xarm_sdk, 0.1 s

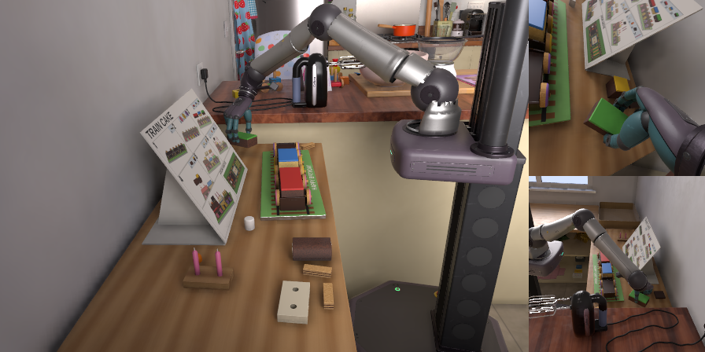R 652 -133 61, 1 1 -100, 39 92 1, 49, tips 15 10 125, 23 74 126, 6 74 125, -10 42 61, -21 40 55. Base. Camera 203 1124 494, 26 -88 -40, -96 -27 -4
arm.set_servo_cartesian([652.3, -132.7, 60.8, 179.3, 0.0, 157.1])
arm.set_gripper_position(432)
arm.move_thumb(15.1, 10.0, 124.7)
arm.move_index(23.4, 73.8, 125.6)
arm.move_middle(6.5, 73.7, 125.5)
arm.move_ring(-9.7, 41.6, 60.7)
arm.move_little(-21.3, 39.6, 55.3)
base.move(0.0, 0.0, 0.0)

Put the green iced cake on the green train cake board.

arm.set_servo_cartesian([623.4, -125.2, 89.1, 178.8, 0.1, 147.1])
arm.set_gripper_position(300)
arm.move_thumb(15.2, 14.1, 124.7)
arm.move_index(23.1, 71.9, 125.5)
arm.move_middle(6.5, 71.8, 125.1)
arm.move_ring(-9.9, 40.9, 61.3)
arm.move_little(-20.7, 39.3, 56.0)
base.move(-0.1, 0.2, 0.0)
